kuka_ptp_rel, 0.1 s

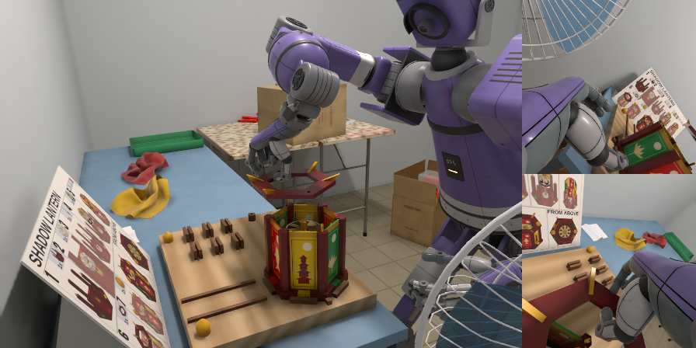R joints 143 15 -112 102 -91 99 -40, 494 -56 213, -1 2 -100, 52 -85 -2, 14, tips 18 26 107, 17 65 108, 6 45 62, -10 43 56. L joints -22 13 25 134 100 -28 18, 340 229 114, 57 -82 -7, -81 -57 11, 70, tips 15 -4 124, 21 -89 126, 4 -89 125, -12 -90 122. Torso joints 423. Base. Camera 777 644 486, -33 -89 -32, -93 37 -5

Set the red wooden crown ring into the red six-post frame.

R: PTP_REL {A1 -0.91, A2 -2.63, A3 0.12, A4 -2.23, A5 0.22, A6 -0.04, A7 0.55}
R: GRIP(0.0)
L: PTP_REL {A1 -0.01, A2 0.01, A3 -0.05, A4 0.03, A5 -0.08, A6 0.04, A7 0.04}
L: GRIP(69.7)
